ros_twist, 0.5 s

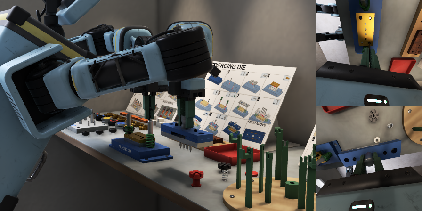R 436 -237 143, 1 0 -100, 8 -100 0, 24. L 435 -8 127, 0 -1 -100, 99 -14 0, 4. Base. Camera -185 -1345 384, 43 89 -15, 90 -44 0

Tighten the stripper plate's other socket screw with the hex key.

right_twist: {linear: {x: 0.000, y: 0.000, z: 0.000}, angular: {x: 0.00, y: 0.00, z: 0.00}}
right_gripper: {position: 0.000}
left_twist: {linear: {x: -0.001, y: 0.000, z: 0.000}, angular: {x: 0.01, y: 0.00, z: -1.01}}
left_gripper: {position: 0.000}
cmd_vel: {linear: {x: 0.000, y: 0.000}, angular: {z: 0.000}}
